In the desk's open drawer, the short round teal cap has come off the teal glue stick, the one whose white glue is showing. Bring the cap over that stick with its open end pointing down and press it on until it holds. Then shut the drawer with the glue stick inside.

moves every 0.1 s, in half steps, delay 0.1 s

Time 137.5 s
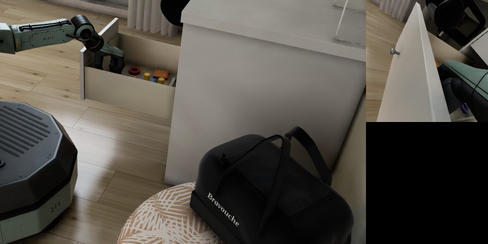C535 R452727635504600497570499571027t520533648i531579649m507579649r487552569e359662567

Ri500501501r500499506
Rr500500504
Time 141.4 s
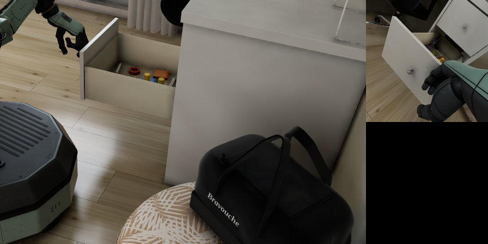C535 R416711648500600500600500501034t519528648i531584650m508579649r487548580e368662560

R565500481m500508501
R579500478m500511502
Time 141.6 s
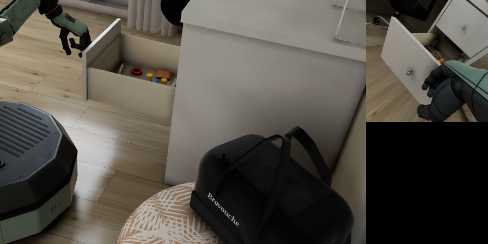C535 R420711648501600500600499502032t519528648i531584650m508575648r487548580e367662560

R589500477m500513502
R597500475m500514502
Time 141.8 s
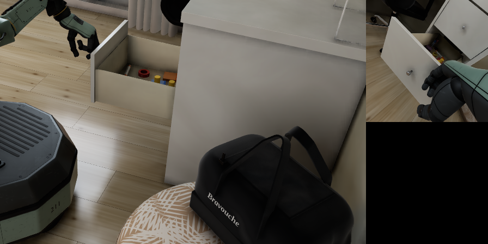C535 R429711645501600500600499502032t519528648i531584650m508576649r487548580e366662561

R599500473m499515502
R599500475m499515501
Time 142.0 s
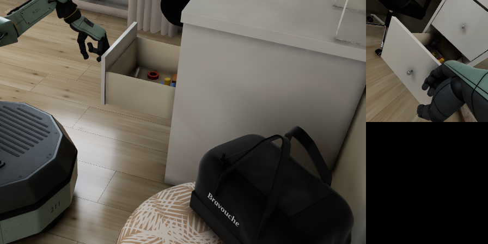C535 R439712642501600500600499501034t519528648i531584650m508579649r487548580e365662563

R599498475m499514501
R599498475m500513501
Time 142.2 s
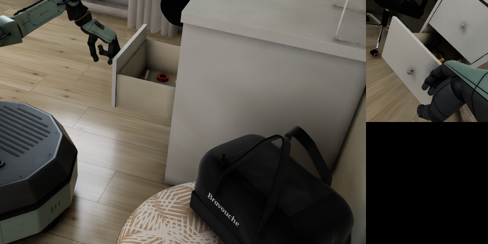C535 R449712640500600500600500502035t519528648i531584650m508582650r487548580e366662566

R601498475m500512501
R601496475
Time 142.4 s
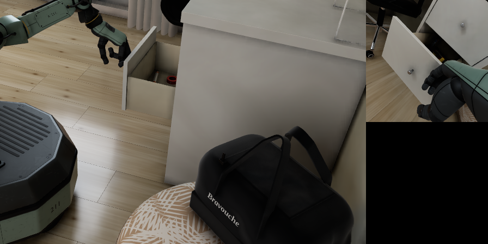C535 R457712638500600500600500502036t519528648i531584650m508583650r487548580e368663570

R601496475
R601496475
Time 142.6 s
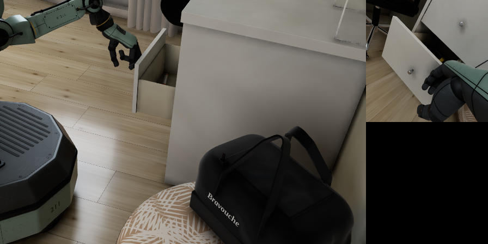C535 R469712634500600500600500501037t519528648i531584650m508584650r487548580e371663574

R601496475
R601496475
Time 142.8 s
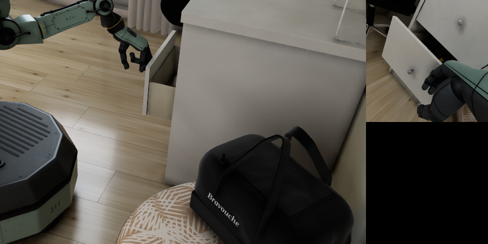C535 R479712632500600500600500501037t519528648i531584650m508585650r487548580e376662578

R597496477
R589496479
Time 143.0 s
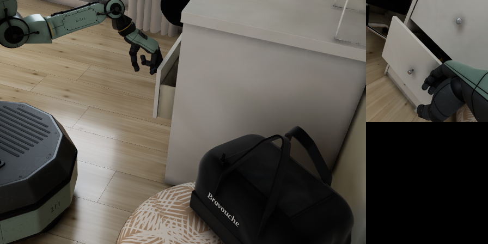C535 R489712629500600500600500501037t519528648i531584650m508585650r487548580e383662581

R579496482
R567496485m500509500
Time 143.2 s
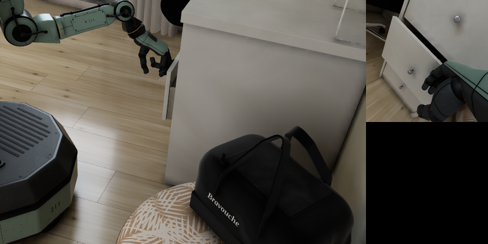C535 R497712627500600500600500501037t519528648i531584650m508585650r487548580e389661583

R553496489
R540496492
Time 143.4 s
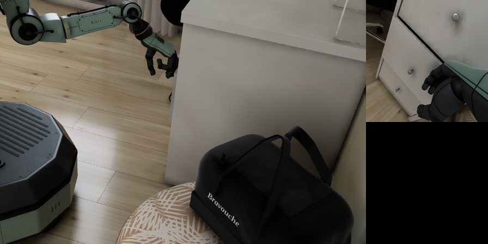C535 R502712626501600500600499501037t519528648i531584650m508585650r487548580e393660584

R532494494m500508501
R528494495
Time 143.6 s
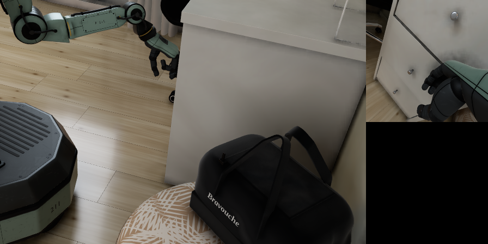C535 R506712625501600500600499501037t519528648i531584650m508585649r487548580e396659585

R524494495
R522496497
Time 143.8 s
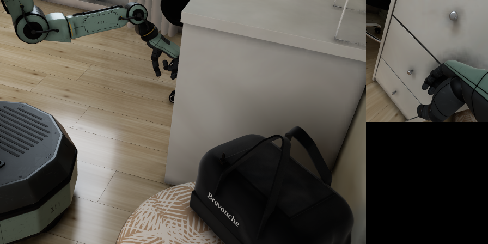C535 R507712624501600500600499501035t519528648i531584650m508582650r487548580e397658585

R522496497
Rm500515501
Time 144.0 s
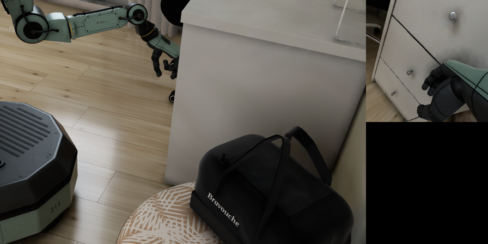C535 R508712624502600500600498501034t519528648i531584650m508578649r487548580e398658585

Rm500517502
Rm500519502
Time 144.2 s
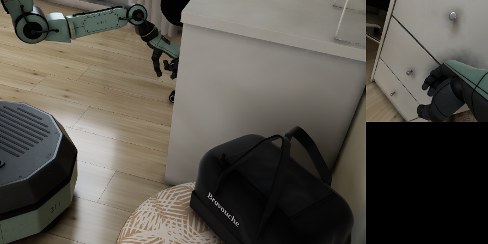C535 R508712624503600499600497501034t519528648i531584650m508578649r487548580e397658585

R520496497m500520502
Rm500520501
R518496499t500498501i500502500m500524501
R514496501t500495501i500505500m499529500
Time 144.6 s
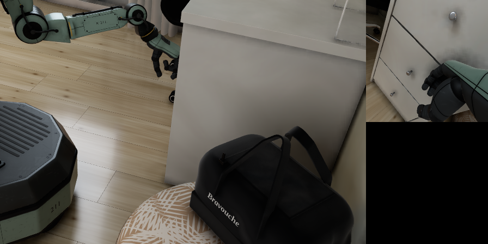C535 R508712624503600499600497501034t519528648i531584650m509578649r487548580e397659585

R506494502t500492500i500509500m499534499
R496492506t500490500i500510500m498537497
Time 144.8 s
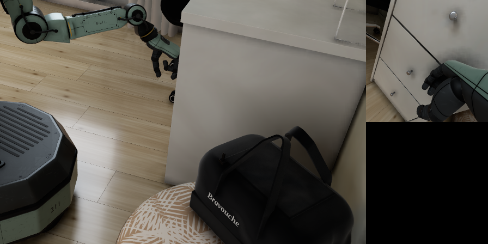C535 R507712624503600499600497501039t519526649i531586650m509583650r487548580e397659585

R484484509t500489500i500511500m498536495
R469472512t500491500
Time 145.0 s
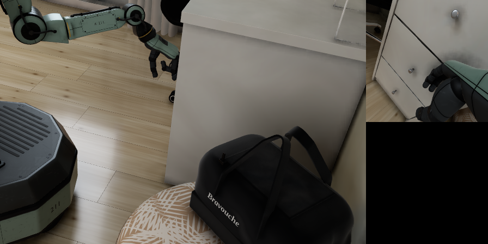C535 R505713624502600499600498501056t519520649i531593650m508597650r487548580e395659585

R451468516
R435470519m500496501
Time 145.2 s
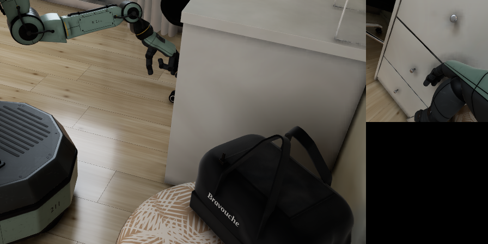C535 R502710626502600500600498501077t519514649i531599650m507620646r487548580e393660584

R433470521m501483504
R439472517m502480504
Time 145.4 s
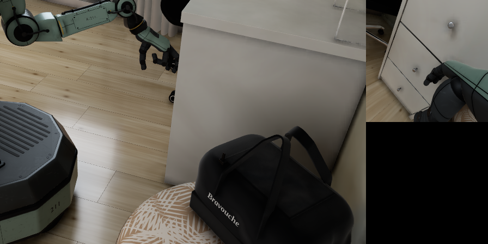C535 R495707628501600500600499501080t519512649i531600650m507622646r487548580e388661583

R451478514m501486502
R468486508m500493501
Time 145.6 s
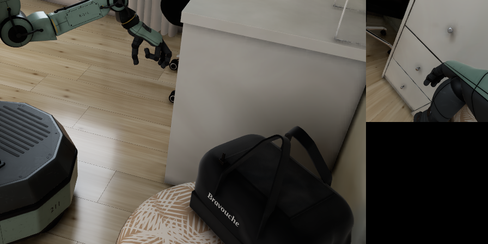C535 R490704629501600500600499501076t519511649i531600650m507611648r487548580e384661582

R482492505
R494496502m500499500
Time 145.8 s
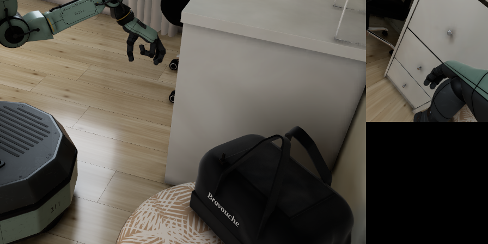C535 R484702631501600500600499501071t519511649i531600650m508602650r487548580e382662581

hold
hold
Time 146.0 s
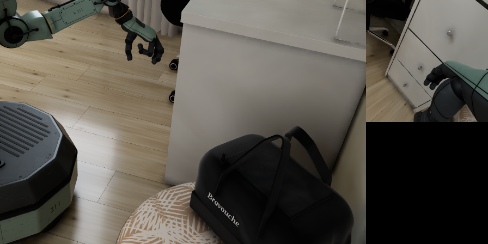C535 R483701631500600500600500501070t519511649i531600650m508601650r487548580e382662581

hold
hold
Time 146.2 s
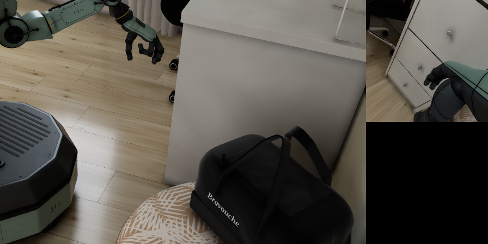C535 R484701631500600500600500501070t519511649i531600650m508601650r487548580e382662581

hold
hold
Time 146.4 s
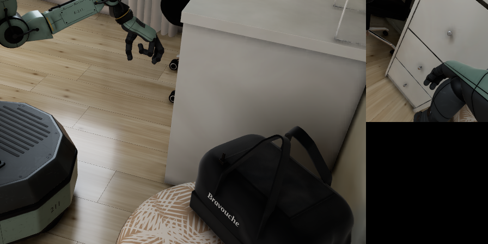C535 R484701631500600500600500501070t519511649i531600650m508601650r487548580e382662581

hold
hold
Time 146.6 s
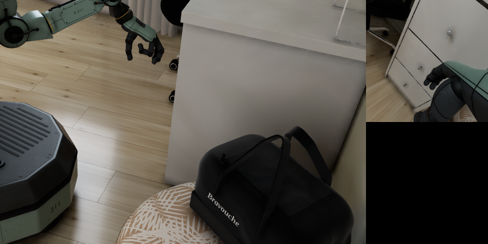C535 R484701631500600500600500501070t519511649i531600650m508601650r487548580e382662581

hold
hold
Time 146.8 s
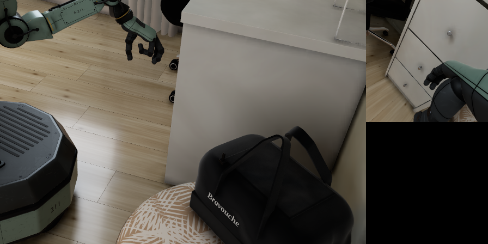C535 R484701631500600500600500501070t519511649i531600650m508601650r487548580e382662581

done
